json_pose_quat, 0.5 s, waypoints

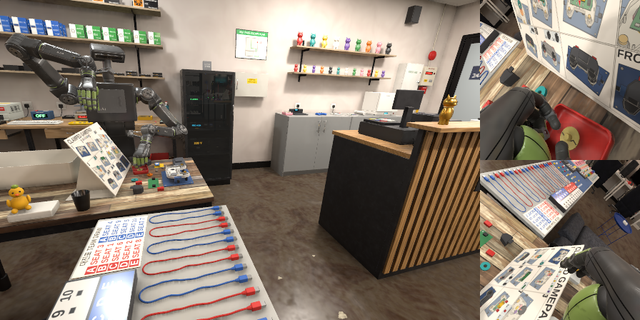R 424 -45 1106, 0 0 -100, 100 0 0, 96, tips 15 -12 123, 21 106 124, 4 106 125, -13 107 122, -28 104 102. L 432 130 766, -3 -1 -100, -88 47 2, 8, tips 17 -30 105, 18 -62 107, 7 -44 70, -10 -41 63, -21 -40 57. Base. Camera 1747 138 1244, -86 40 -32, 41 91 4
{"right": {"position": [0.424, -0.045, 1.106], "rotation": [0.000, 0.707, 0.707, -0.001], "gripper": 0.096, "thumb": [0.015, -0.012, 0.123], "index": [0.021, 0.106, 0.124], "middle": [0.004, 0.106, 0.125], "ring": [-0.013, 0.107, 0.122], "little": [-0.028, 0.104, 0.102]}, "left": {"position": [0.432, 0.130, 0.766], "rotation": [0.014, 0.516, -0.856, -0.006], "gripper": 0.008, "thumb": [0.017, -0.030, 0.105], "index": [0.018, -0.062, 0.107], "middle": [0.007, -0.044, 0.070], "ring": [-0.010, -0.041, 0.063], "little": [-0.021, -0.040, 0.057]}, "base": [0.000, 0.000, 0.000]}

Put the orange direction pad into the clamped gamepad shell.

{"left": {"position": [0.436, 0.131, 0.769], "rotation": [0.012, 0.505, -0.863, -0.007], "thumb": [0.017, -0.031, 0.106], "index": [0.018, -0.063, 0.108], "middle": [0.006, -0.043, 0.073], "ring": [-0.010, -0.041, 0.065], "little": [-0.021, -0.040, 0.059]}}
